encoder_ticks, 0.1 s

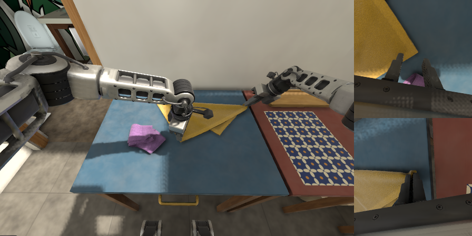R joints 73 38 -94 34 -59 60 -18, 605 -356 153, 24 37 -90, 9 -93 -36, 4. L joints 83 10 -105 90 -100 73 -28, 413 -17 177, 5 -2 -100, -94 35 -5, 38. Torso joints 436. Base. Head 0 50. Camera 117 0 622, 64 0 -77, 0 -100 0
2877,2483,982,2433,1379,2735,1839,4,2997,2166,852,3075,915,2874,1731,38,436,0,0,2048,2049,2616

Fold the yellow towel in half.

2876,2483,982,2432,1380,2736,1838,1,2983,2162,844,3064,904,2862,1730,38,436,0,0,2048,2048,2616
